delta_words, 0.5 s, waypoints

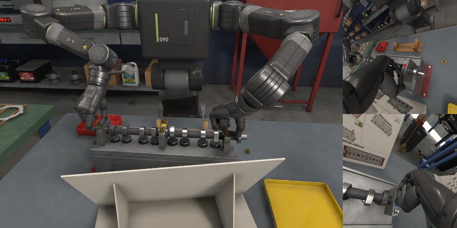R -237 421 642, 1 100 0, -37 0 -93, 2, tips 18 34 106, 18 58 108, 7 45 63, -10 42 56, -22 42 51. L 152 421 593, 0 100 0, 61 0 -79, 3, tips 18 -34 106, 18 -58 108, 6 -45 62, -10 -43 56, -22 -42 51. Base. Camera 582, -1 50 86, 100 2 0

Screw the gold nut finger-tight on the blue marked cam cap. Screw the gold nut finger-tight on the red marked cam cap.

R right 2 down 1 away 3 tipaway 1 cw 67 close 2t500506497i501492496m500500500r500500500l501499501 L away 3 cw 67 close 3t500493496i502508496m500501500r500500500l500500500 B500500500
